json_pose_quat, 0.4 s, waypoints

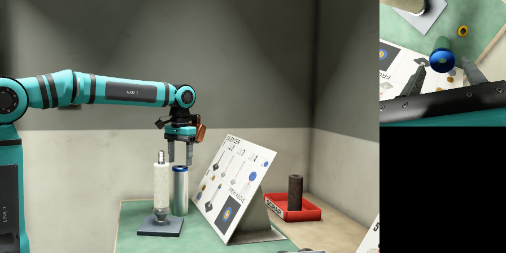R 558 231 1014, 0 0 -100, -64 77 0, 72. Camera 396 -983 1268, 16 98 -11, 99 -16 1
{"arm": {"position": [0.558, 0.231, 1.014], "rotation": [0.001, -0.342, 0.940, 0.001], "gripper": 0.072}}

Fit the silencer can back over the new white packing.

{"arm": {"position": [0.558, 0.231, 0.960], "rotation": [-0.001, -0.342, 0.940, 0.001], "gripper": 0.064}}
